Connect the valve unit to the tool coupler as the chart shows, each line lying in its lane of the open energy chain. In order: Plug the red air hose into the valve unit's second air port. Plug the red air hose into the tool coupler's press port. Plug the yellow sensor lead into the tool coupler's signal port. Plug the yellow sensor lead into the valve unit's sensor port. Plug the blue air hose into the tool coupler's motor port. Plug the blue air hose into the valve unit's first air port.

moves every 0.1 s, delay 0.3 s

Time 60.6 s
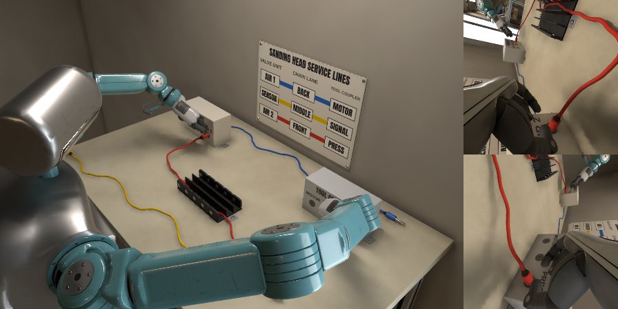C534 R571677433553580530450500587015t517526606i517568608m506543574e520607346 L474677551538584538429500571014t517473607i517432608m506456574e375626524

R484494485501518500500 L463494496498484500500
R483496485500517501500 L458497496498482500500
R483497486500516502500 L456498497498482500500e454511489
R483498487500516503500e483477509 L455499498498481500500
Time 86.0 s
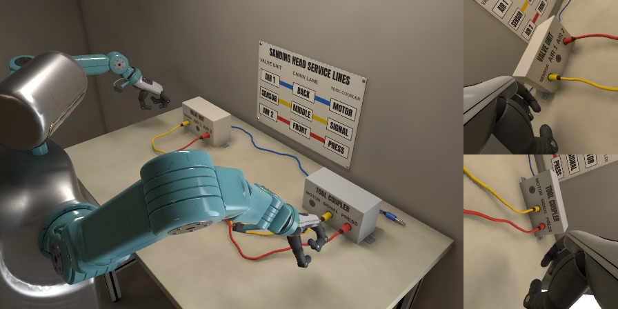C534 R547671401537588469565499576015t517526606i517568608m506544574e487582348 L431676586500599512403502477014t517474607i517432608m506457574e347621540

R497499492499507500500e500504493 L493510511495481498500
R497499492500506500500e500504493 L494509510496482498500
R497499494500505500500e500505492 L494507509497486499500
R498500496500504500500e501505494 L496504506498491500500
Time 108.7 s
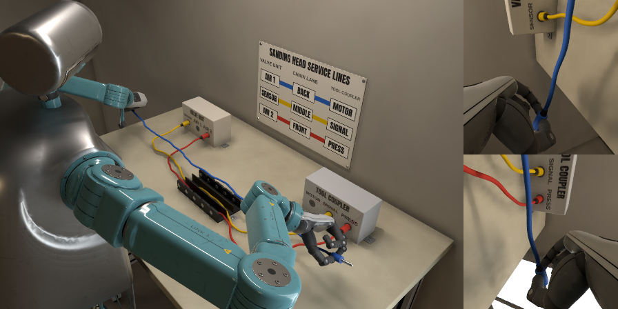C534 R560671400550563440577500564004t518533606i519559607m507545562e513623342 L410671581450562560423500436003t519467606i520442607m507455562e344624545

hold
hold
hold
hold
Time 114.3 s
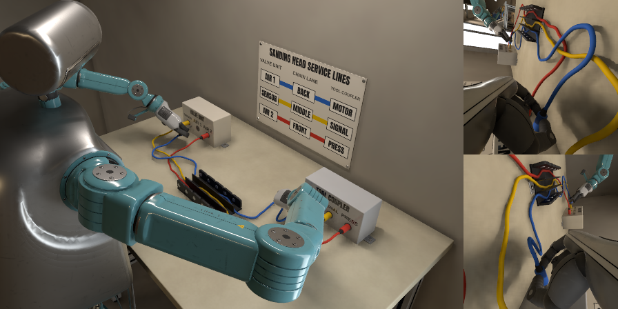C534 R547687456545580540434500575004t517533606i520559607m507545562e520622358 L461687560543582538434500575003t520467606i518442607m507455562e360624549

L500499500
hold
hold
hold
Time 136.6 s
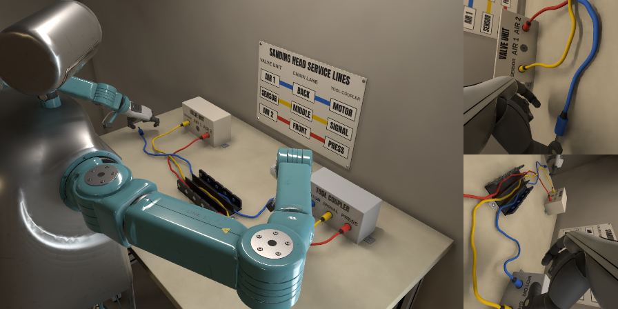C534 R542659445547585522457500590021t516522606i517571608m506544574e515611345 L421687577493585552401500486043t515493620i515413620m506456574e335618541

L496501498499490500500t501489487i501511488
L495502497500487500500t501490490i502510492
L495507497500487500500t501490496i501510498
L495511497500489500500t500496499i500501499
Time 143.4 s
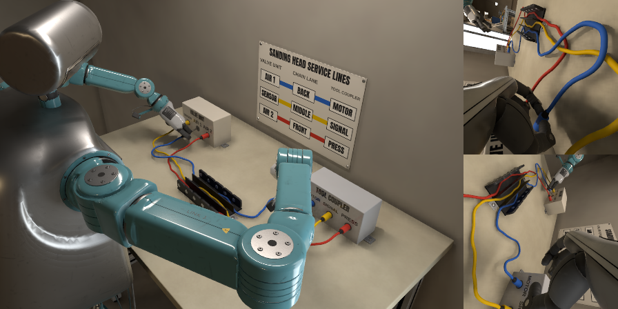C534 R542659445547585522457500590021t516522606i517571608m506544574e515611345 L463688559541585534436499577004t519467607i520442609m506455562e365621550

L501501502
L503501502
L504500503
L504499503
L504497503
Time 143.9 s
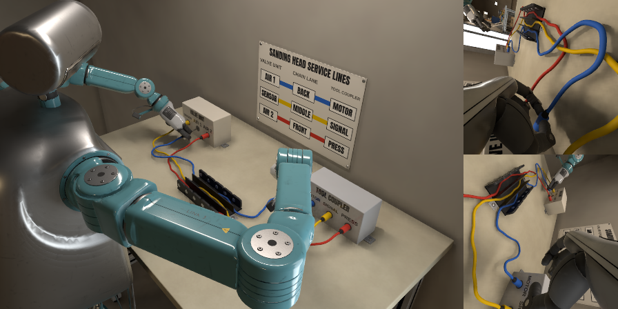C534 R542659445547585522457500590021t516522606i517571608m506544574e515611345 L463688560541585534436499577004t519467607i520442609m506455562e365621550

L504497503
hold
L501499501
hold
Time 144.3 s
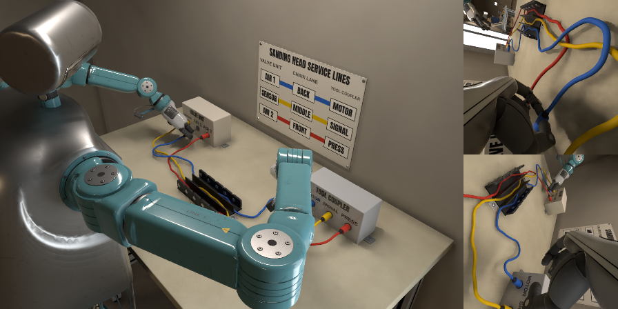C534 R542659445547585522457500590021t516522606i517571608m506544574e515611345 L465688561541585534436499577004t519467607i520442609m506455562e367621550

Lt502486493i501515489
hold
L500499501t503482490i502519486
L501498501t503480488i503520485
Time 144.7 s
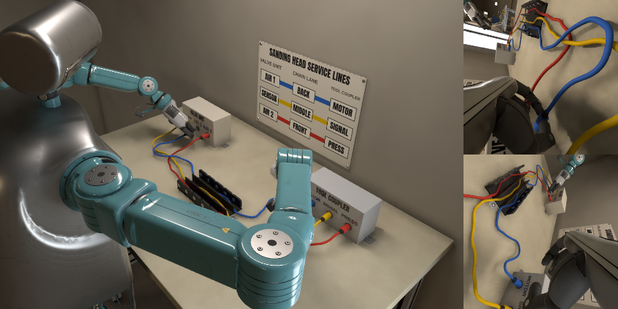C534 R542659445547585522457500590021t516522606i517571608m506544574e515611345 L465687561541585534436499577004t519467607i520442609m506455562e367621550

L502497502t504480488
L502497503
L501497503
L502498504
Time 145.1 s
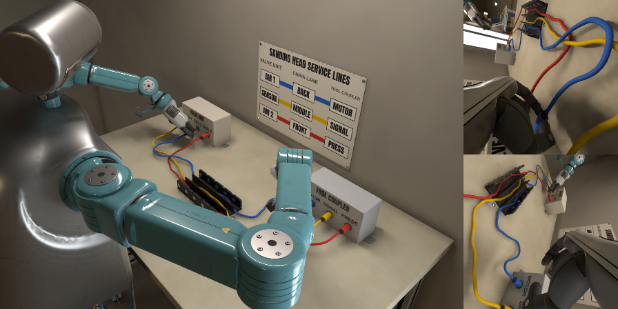C534 R542659445547585522457500590021t516522606i517571608m506544574e515611345 L466687561541585534436499577004t518467607i519442609m506455562e368621550

hold
L502499504
L503499505
L504499506
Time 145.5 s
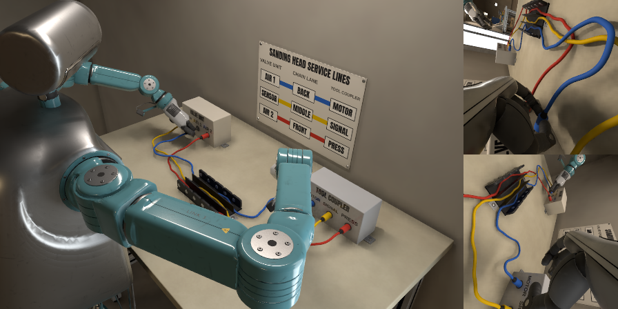C534 R542659445547585522457500590021t516522606i517571608m506544574e515611345 L466686562541585534437499577004t519467607i519442608m506455562e368621550

L505500507
L505499507
L506499508
L507499509
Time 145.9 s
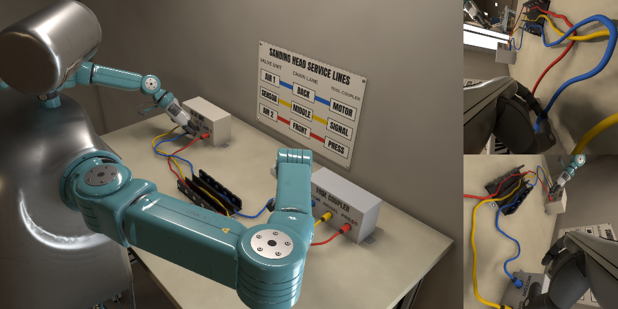C534 R542659445547585522457500590021t516522606i517571608m506544574e515611345 L468686563541585534437499577004t519467607i519442608m506455562e370622550

L509499511
L509499512t499480490
L507500510
L506500508
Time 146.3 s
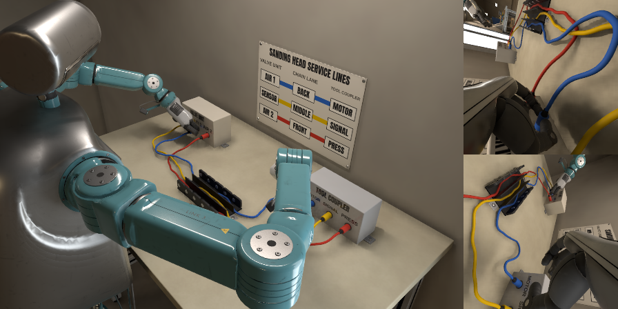C534 R541659445547585522457500590021t516522606i517571608m506544574e515611345 L469686564541585534437499577004t522467606i519442608m506455562e372623550

L505499508
hold
Lt499480488i504520487
hold
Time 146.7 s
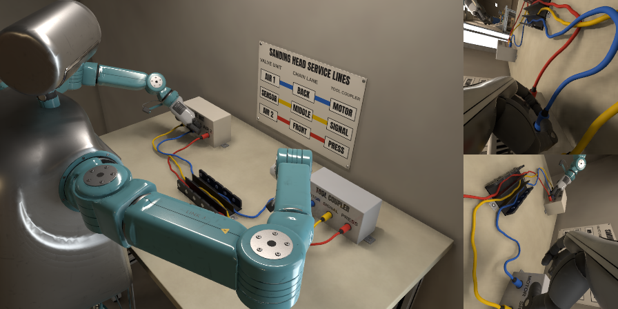C534 R541659445547585522457500590021t516522606i517571608m506544574e515611345 L471686565540585534437499578004t522467606i519442608m506455562e374623550

hold
L502499505
L499499502
L497499501
L495500499
L496500499
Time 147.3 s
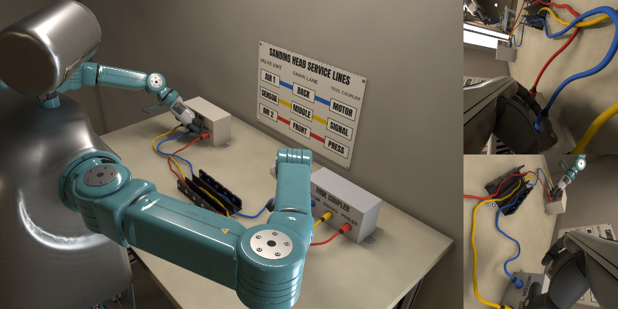C534 R542659445547585522457500590021t516522606i517571608m506544574e515611345 L471686565541585534437499577004t521467606i518442609m506455562e373623550

Li505521484
hold
hold
L499500500
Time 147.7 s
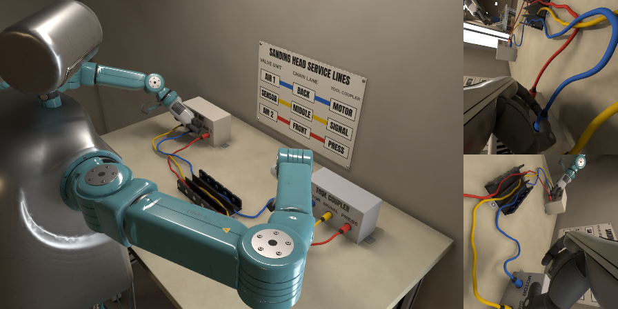C534 R542659445547585522457500590021t516522606i517571608m506544574e515611345 L470686565541585534436499577004t519466606i518441610m506455562e372623550

hold
hold
hold
L500500500
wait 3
Lt501486492i504516489
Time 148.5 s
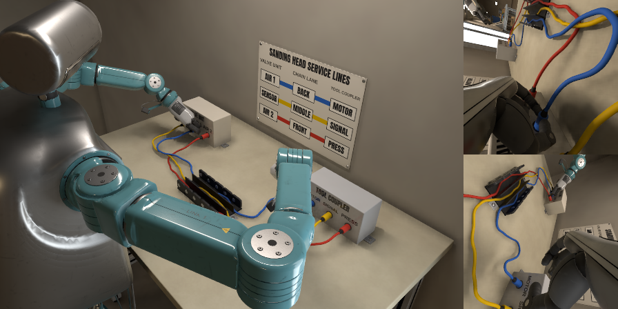C534 R542659445547585522457500590021t516522606i517571608m506544574e515611345 L470686565541585534436499577004t520467606i518441610m506455562e372623550

Lt500496498i501505497
Lt500501500i500499500
Lt500502500
Lt500503501i500498500
Lt500503501i500498500
Lt499506501i499492499m500501502
Lt498507500i499491498m500502507
Lt498503499i499494498m500501508
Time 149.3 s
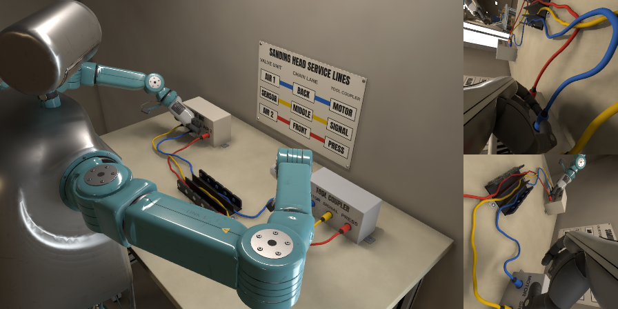C534 R542659445547585522457500590021t516522606i517571608m506544574e515611345 L470686565541585535436499577008t520470607i518439610m506455562e372623550

Li500499499m500501507
Lm500500505
Lm500500504
L499498499
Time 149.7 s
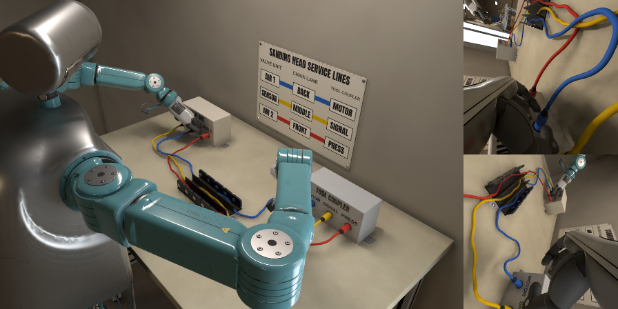C534 R542659445547585522457500590021t516522606i517571608m506544574e515611345 L470686565541585535436499577016t518475607i517431608m506456570e372623550

L496491498
L492483496500499500500
L488476492499497500500
L483472490499494500500
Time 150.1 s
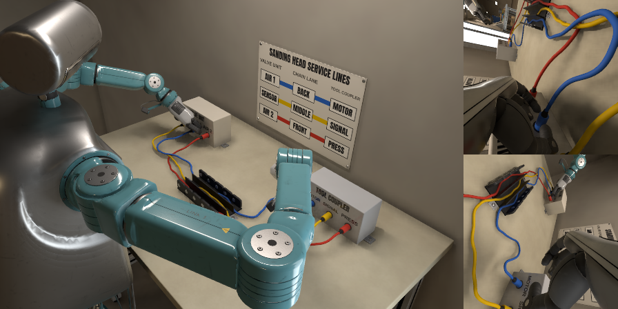C534 R542659445547585522457500590021t516522606i517571608m506544574e515611345 L469685565541585535436499577015t517474606i517432608m506457574e371622550

L478469488499492500500
L475468487499490500500
L474469486499489500500
L476471487500489501500
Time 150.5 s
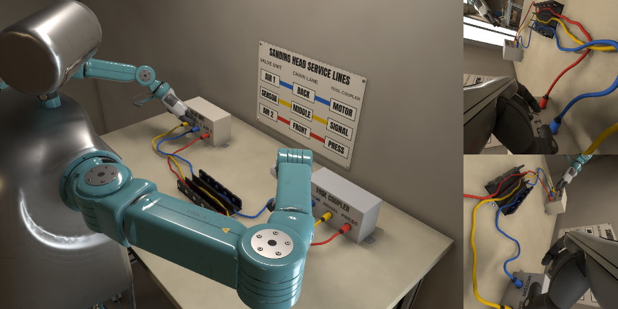C534 R542659445547585522457500590021t516522606i517571608m506544574e515611345 L462673561538585537430500572015t517474606i517432608m506457574e361616550

L481477489499492501500
L487484493499494500500
L493493497
L498498499
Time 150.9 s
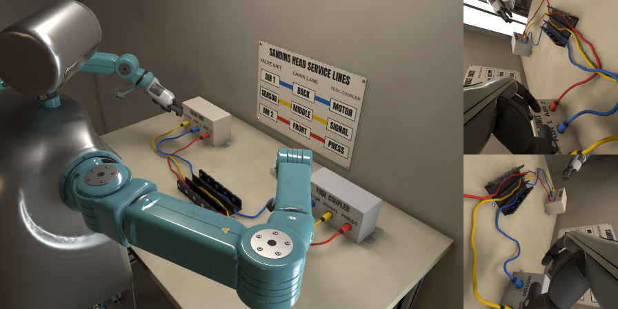C534 R542659445547585522457500590021t516522606i517571608m506544574e515611345 L452662556532585542421500561015t517474606i517432608m506457574e349611547

hold
hold
hold
hold
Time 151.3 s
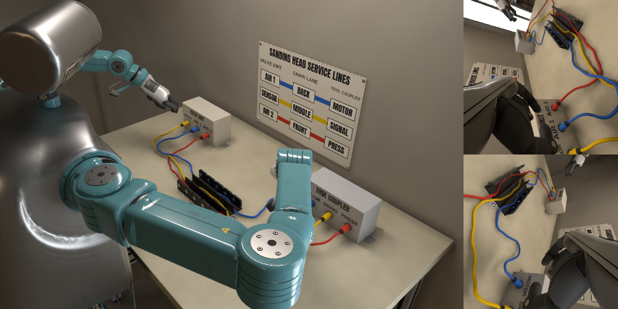C534 R542659445547585522457500590021t516522606i517571608m506544574e515611345 L451660555531585542419500559015t517474606i517432608m506457574e347611547

hold
hold
hold
hold
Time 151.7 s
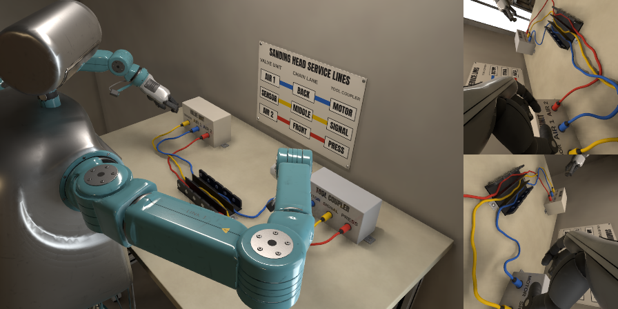C534 R542659445547585522457500590021t516522606i517571608m506544574e515611345 L451660555531585542419500559015t517474606i517432608m506457574e347611547

hold
hold
hold
hold
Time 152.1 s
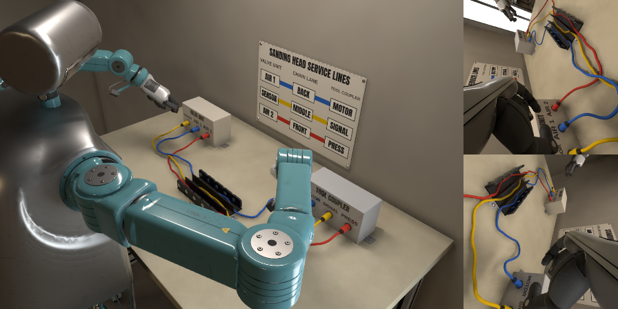C534 R542659445547585522457500590021t516522606i517571608m506544574e515611345 L451660555531585542419500559015t517474606i517432608m506457574e347611547

done
